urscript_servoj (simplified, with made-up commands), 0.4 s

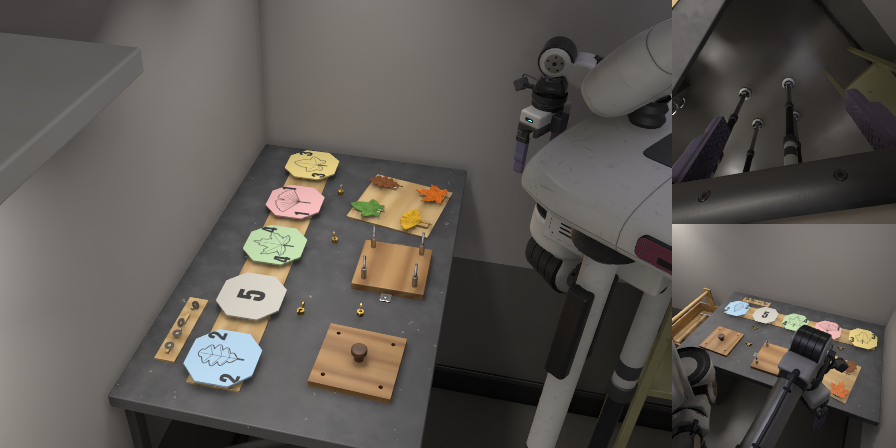R joints 111 104 -54 126 125 -109 26, 458 -214 210, 0 0 -100, 0 -100 0, 110. Torso joints 559. Base. Camera -222 960 987, 60 -53 -60, -66 -75 1
servoj([1.9359, 1.8181, -0.9344, 2.1945, 2.1736, -1.8995, 0.4466])
rq_move(0)
set_torso([0.559])
set_base([0.000, 0.000, 0.0000])

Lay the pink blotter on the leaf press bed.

servoj([1.9341, 1.8290, -0.9231, 2.1797, 2.1859, -1.9073, 0.4435])
set_torso([0.519])
